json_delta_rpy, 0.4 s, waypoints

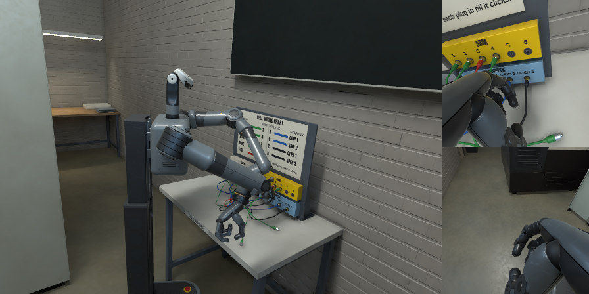R 288 -490 228, 18 -48 -86, -98 -3 -19, 8, tips 17 29 107, 25 64 109, 6 44 75, -13 40 67. L 564 -33 138, 24 -21 -95, -54 -84 5, 13, tips 17 -26 108, 26 -67 109, 6 -44 75, -13 -41 66. Base. Camera 128 -1312 807, 12 95 -27, 99 -11 6

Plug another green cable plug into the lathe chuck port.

{"right": {"position": {"x": 0.1, "y": -0.1, "z": -0.1}, "grip": 0.08, "thumb": {"thumb_x": -0.3, "thumb_y": -0.1, "thumb_z": 0.0}, "index": {"index_x": 0.0, "index_y": 0.7, "index_z": 0.2}, "middle": {"middle_x": 0.0, "middle_y": -0.1, "middle_z": -0.7}, "ring": {"ring_x": -0.2, "ring_y": 0.1, "ring_z": -0.6}}, "left": {"position": {"x": 22.1, "y": -30.5, "z": -106.0}, "rotation": {"roll": 0.9, "pitch": 0.1, "yaw": -6.7}, "thumb": {"thumb_x": 0.0, "thumb_y": 0.2, "thumb_z": 0.0}, "index": {"index_x": -0.4, "index_y": -0.1, "index_z": -0.1}, "middle": {"middle_x": 0.0, "middle_y": 0.0, "middle_z": 0.1}, "ring": {"ring_x": -0.2, "ring_y": -0.4, "ring_z": -0.3}}}
